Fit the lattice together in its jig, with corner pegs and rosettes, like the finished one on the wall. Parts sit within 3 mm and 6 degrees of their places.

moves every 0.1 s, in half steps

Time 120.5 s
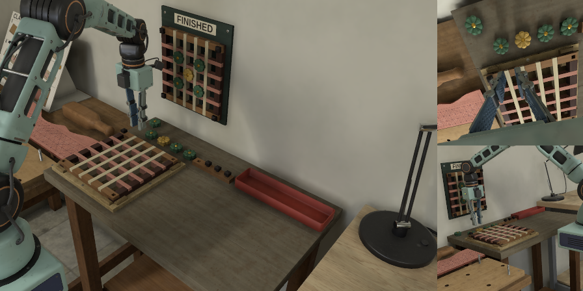C534 R449661520502600498577497436023e426558443

R596500448
R596500448e545492468
R596500448
R598500447500500500500
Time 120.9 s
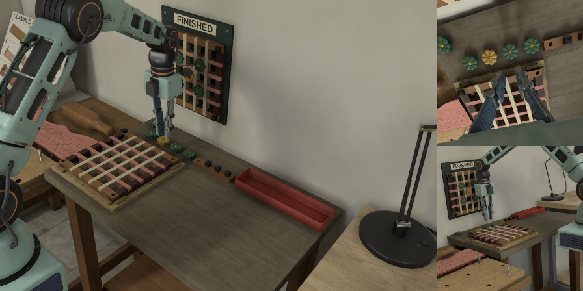C534 R470661509501600499577498436023e436556436

R592500450
R594500450502500500500
R594502450
R584510455
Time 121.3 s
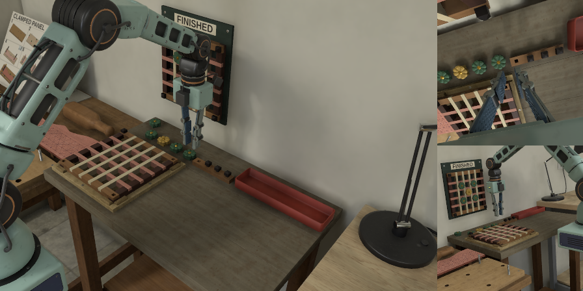C534 R491661497500600500577500436023e445557431

R569520464500500500500
R544530476
R517530490
R502518498
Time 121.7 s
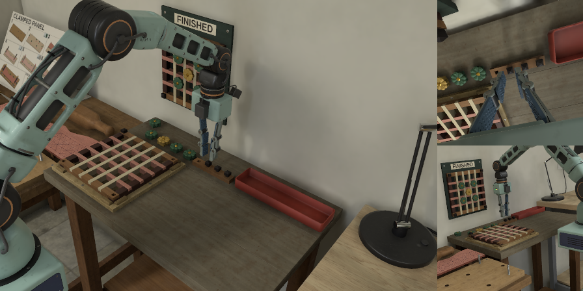C534 R501667492500600500577500436023e450560430

hold
hold
R500500502
hold
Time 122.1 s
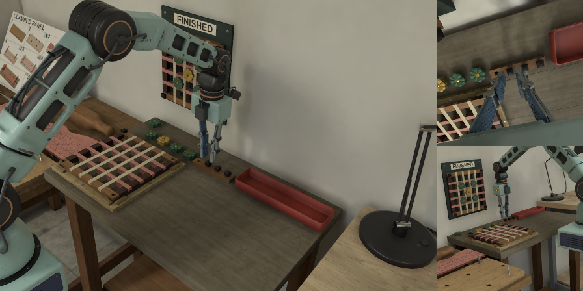C534 R502668492500600500577500436023e450561430

R500506500
R500516500500502500500
R500524500
R500526502
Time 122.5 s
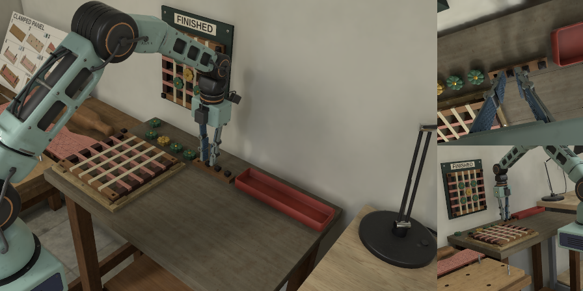C534 R502671492500600500577500436023e451562431

R498520500
hold
hold
hold
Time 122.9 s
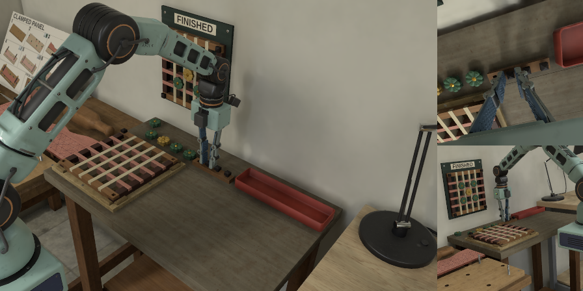C534 R501673492500600500577500436023e451563432

R502500500500500500485
hold
R500500500
hold
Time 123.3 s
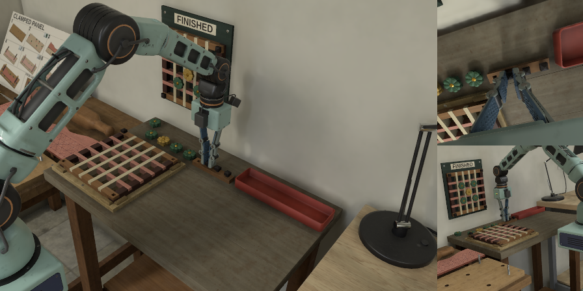C534 R502673492500600500577500436014e452563432

hold
hold
R500492500
R500476500
R492458501
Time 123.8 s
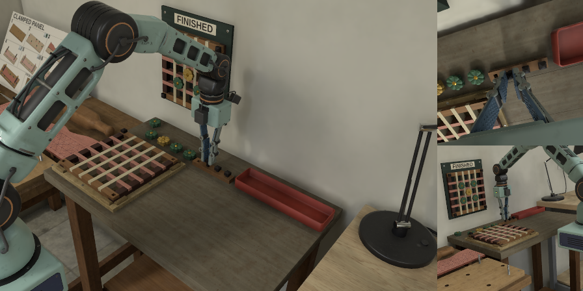C534 R501669492500600500577500436014e451562431

R476442500
R448448502
R418472503
R406494506
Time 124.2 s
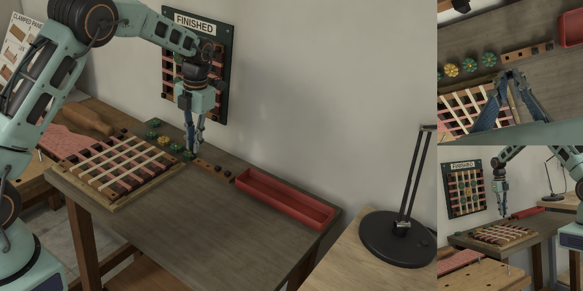C534 R488661493501600500577499436014e443554428

R410504506
R432512504
R464522501500498502500
R488522501
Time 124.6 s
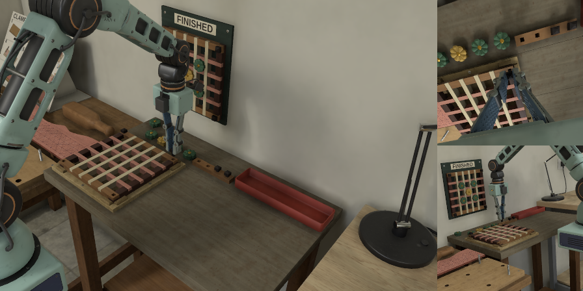C534 R476663493501600500577499436014e437550427

R498512500
hold
hold
hold
R500504500
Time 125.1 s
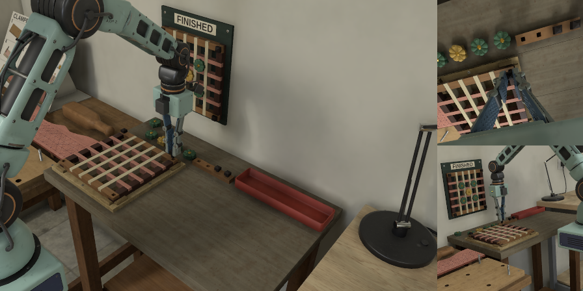C534 R476665494500600500577500436014e437550428

R500508500
R502512500
R502512500
R500510500
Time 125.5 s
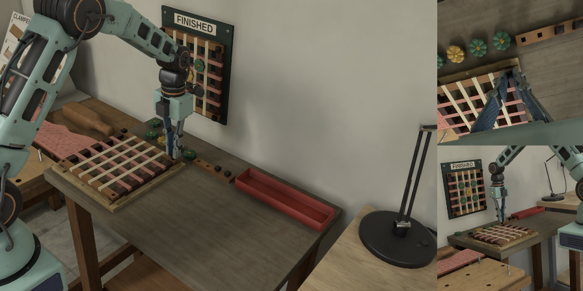C534 R476667494500600500577500436014e438551428

R500512498
R498514498
R498516498
R500516498
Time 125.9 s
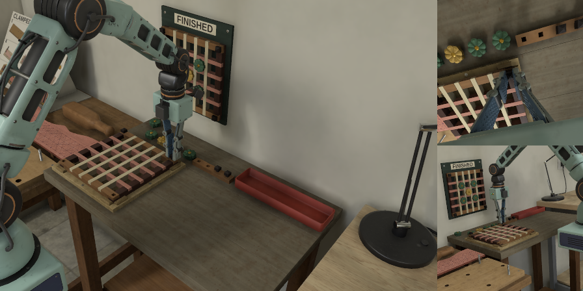C534 R476669493500600500577500436014e438551429

R500518500
R500518500
R500518500
hold
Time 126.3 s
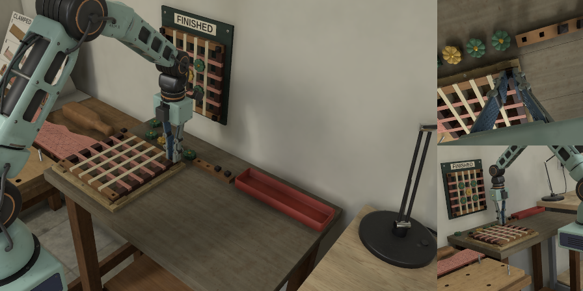C534 R476670493500600500577500437014e438552430

hold
R498508500
R498502500498500500510
R498500500498500500509
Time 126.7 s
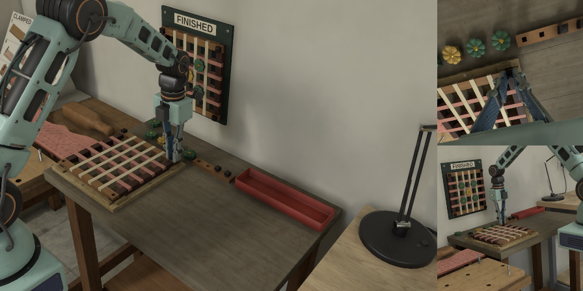C534 R476670493500600499577499437014e438552430

hold
hold
hold
hold
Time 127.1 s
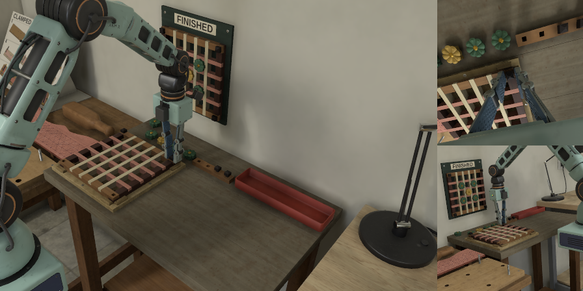C534 R476670493500600499577499437023e438552430

R500500502
R500488500
R504474500
R522460496502500500500
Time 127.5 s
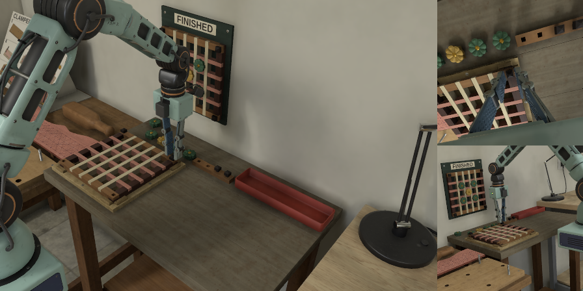C534 R476666493500600499577500437023e438551429

R541456490
R567470484
R585490481
R595500480
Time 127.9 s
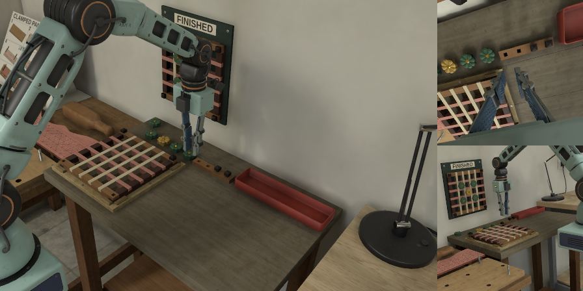C534 R492661490500600500577500437023e442552426

R591504480
R579514483
R561524487
R538528493
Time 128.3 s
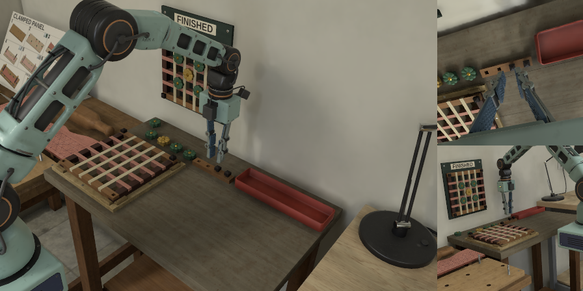C534 R508665487500600500577500436023e452559427

R516526499500500498500
R502516500
hold
hold
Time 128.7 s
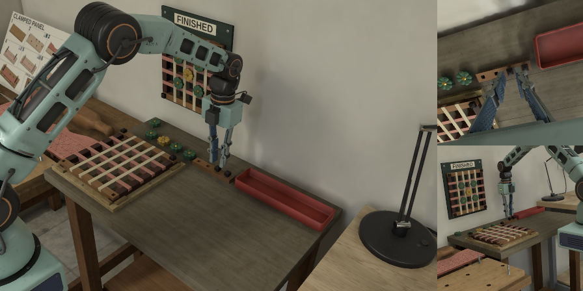C534 R509667486500600500577500437023e453561428

hold
R500512500500502500500
R500524500
R500526500500502500500
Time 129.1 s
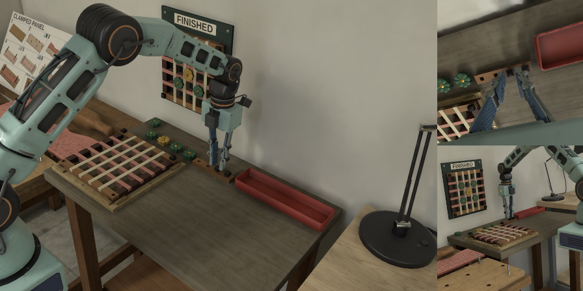C534 R508671486500600500577500436023e454562429

R500522500
R500512500
hold
hold
R500500500500500500485
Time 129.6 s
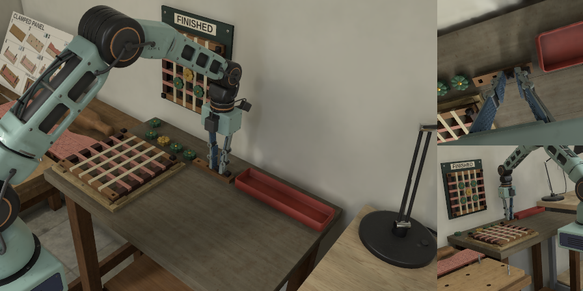C534 R508673486500600500576500435023e454563429

hold
hold
hold
hold
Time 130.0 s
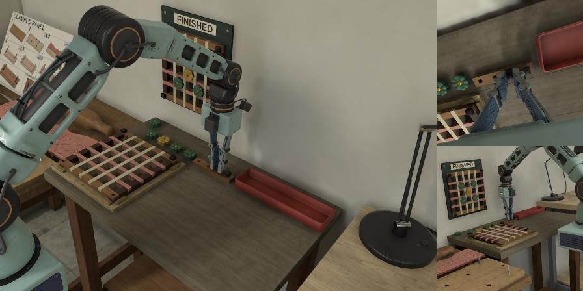C534 R508673486500600500576500435014e454563429

hold
R500490500
R500476500
R490456501
R472442500
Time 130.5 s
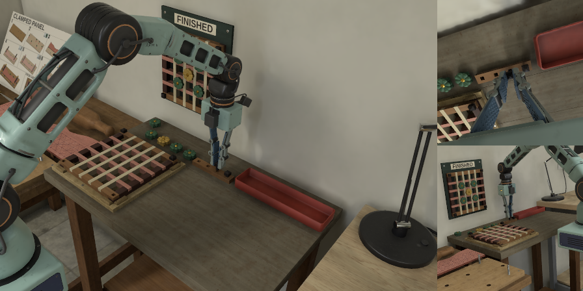C534 R508668486500600500576500435014e453561428

R444448501
R414474499
R398494499
R394500501
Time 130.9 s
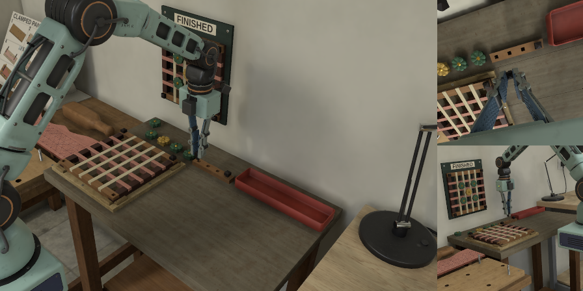C534 R494661486501600500576499435014e442551424

R394500501
R394500499
R394500499
R394500499
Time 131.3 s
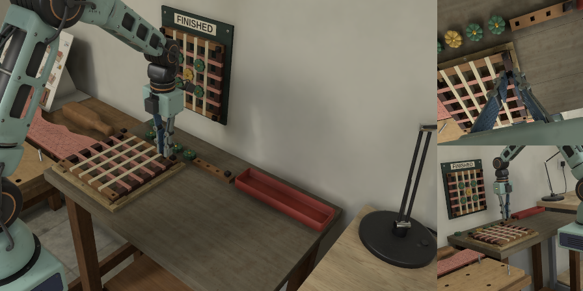C534 R467661486501600500576499435014e430544421

R396500501
R394500499498498502500
R394500501
R396500501
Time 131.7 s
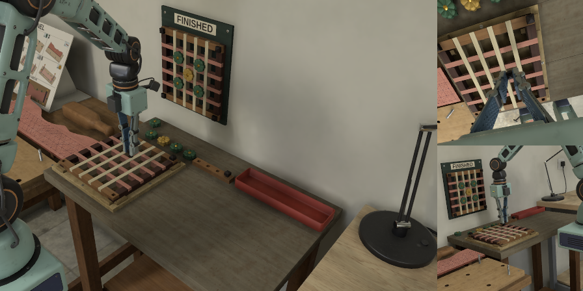C534 R444661486500600499577499436014e421540418

R394498499
R396498499
R394500501
R396502501
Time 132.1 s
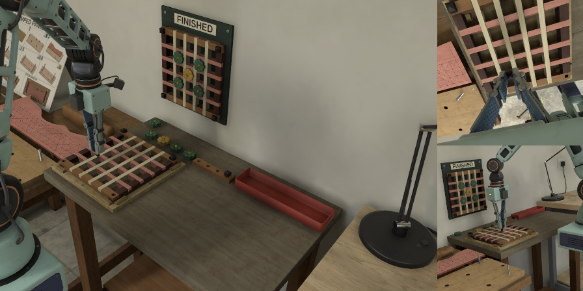C534 R423660486500600499577499436014e413537416

R398502501
R407504498
R432512500
R460522501
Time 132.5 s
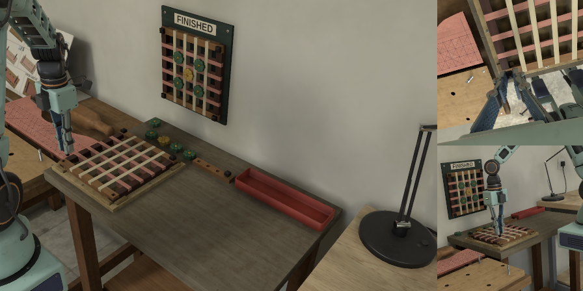C534 R401662486500600499577499436014e407537417

R486522501
hold
hold
R500500500
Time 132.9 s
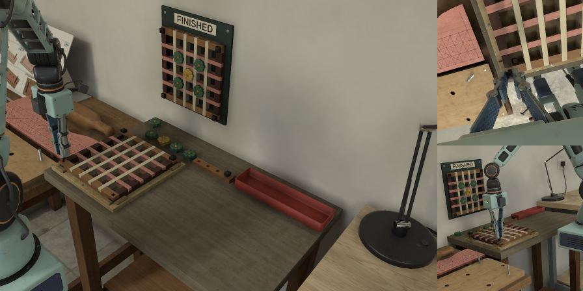C534 R399665486500600499577500436014e407538419

hold
R500502500502500496500
R498502498505500492500
R498504498505500492500
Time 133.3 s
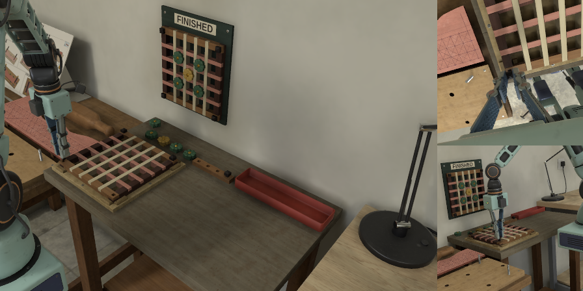C534 R399665486504600502577498436014e406538418

R500506500
R500510500
R500512500
R500510500
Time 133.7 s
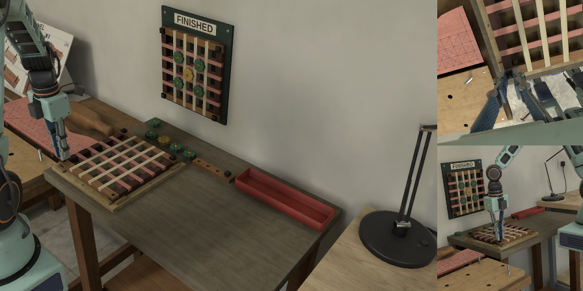C534 R399667486504600502577498436014e405538419

R500512500
R500514498
R500516498
R500516498
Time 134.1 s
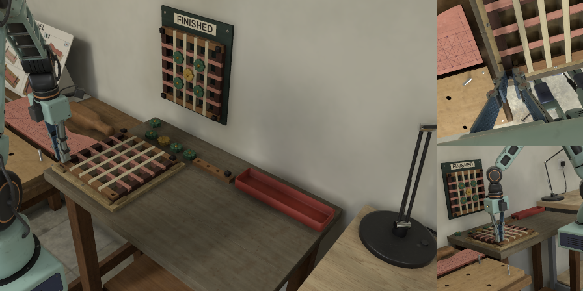C534 R399669486505600502577498436014e405538420

R500516498
R500514500
hold
hold
R500504500
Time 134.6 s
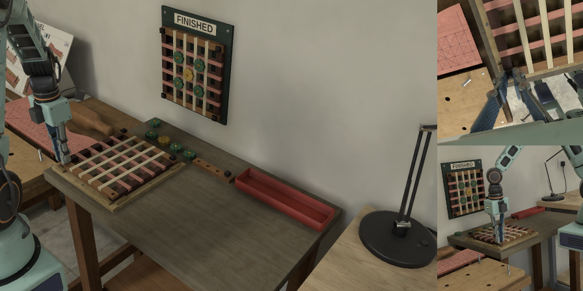C534 R399670486504600502577498436014e405539421

R498500500500500500510
R498500500500500500509
hold
hold
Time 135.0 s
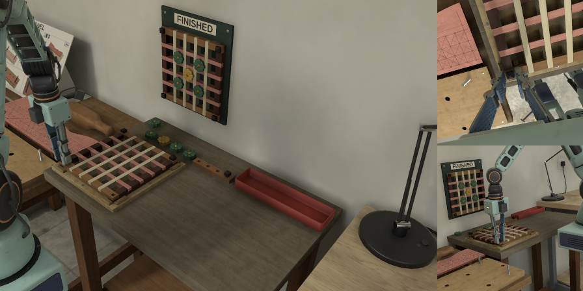C534 R398670486504600502577498436023e405539421

R500498500
R500484500
R504470500
R526460498
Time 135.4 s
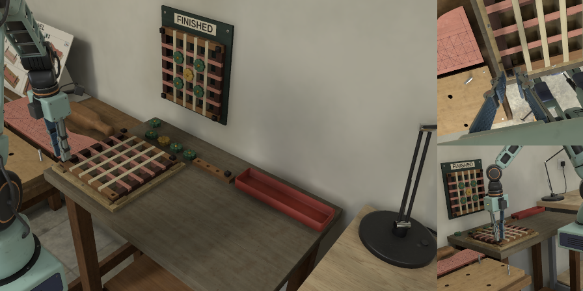C534 R399666486504600502577498436023e405538419

R552460498
R578474495
R596490496498500502500
R604500495
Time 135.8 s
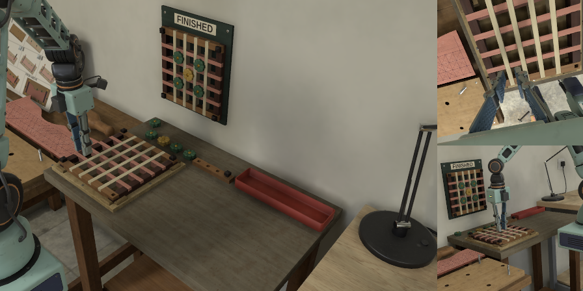C534 R417661485503600502577499436023e409536414

R604502495
R600500495
R602500495500500500500
R602500495
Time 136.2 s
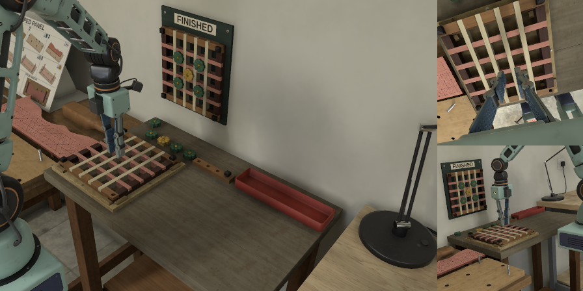C534 R440661484503600502577499436023e416537415

R604502495498500500500
R600500497e547516510
R602500497500500500503e547518508
R604500493e545518510
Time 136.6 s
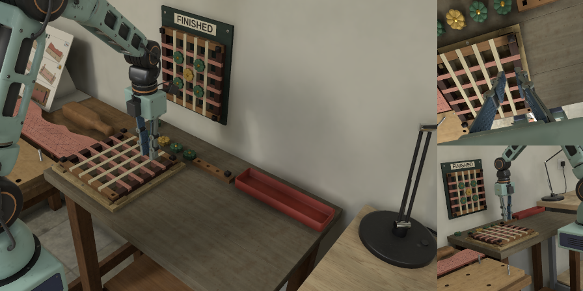C534 R463661483502600501577499436025e426541417

R600500495500500500500
R602500495
R600500495500500500500
R604500495
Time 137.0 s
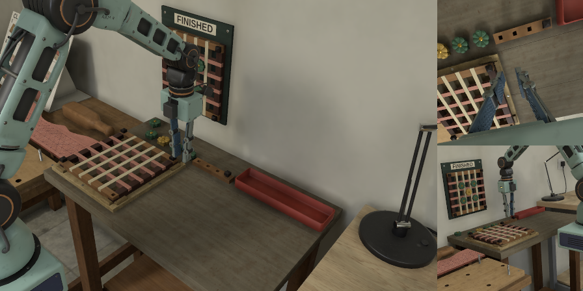C534 R485661482501600500577500436026e437546420

R602502495498500500500
R604500497
R598502498
R588510494
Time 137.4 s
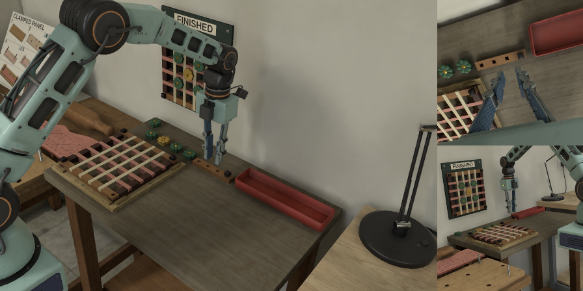C534 R507661481500600499577499436026e449555424

R572522496500500500500
R544528498
R518530500
R502516502
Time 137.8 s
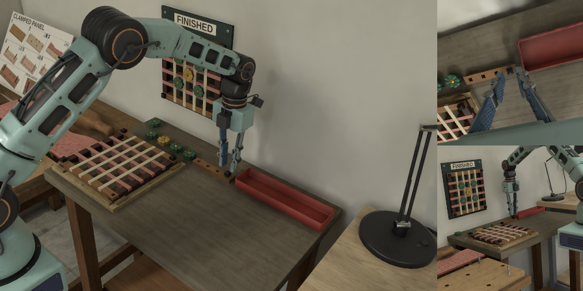C534 R515667481500600499577500436026e456562426

hold
R500500500
hold
R500502500
R500512500500502500500
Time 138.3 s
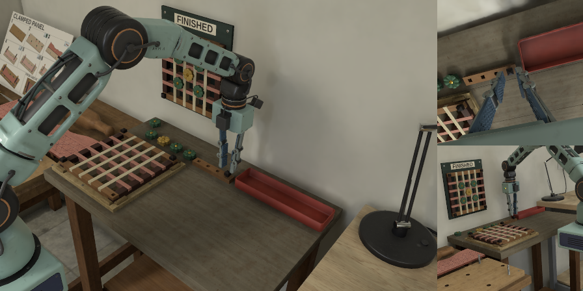C534 R516668481500600499577499436026e456562426

R500522500500504500500
R500526500
R500520500
R500512500
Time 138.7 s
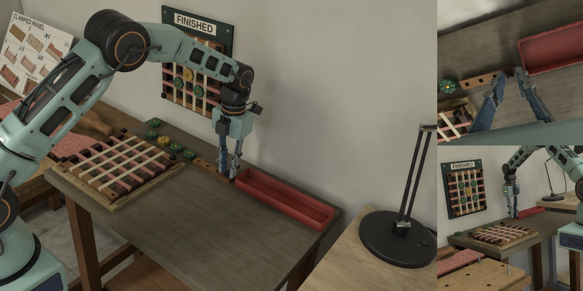C534 R516672481500600499576499435026e457564427

hold
hold
R500500500500500500482
hold
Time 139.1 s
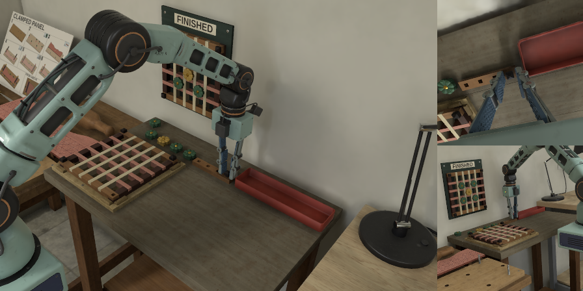C534 R516673481500600499576499435024e457564427

hold
hold
hold
hold
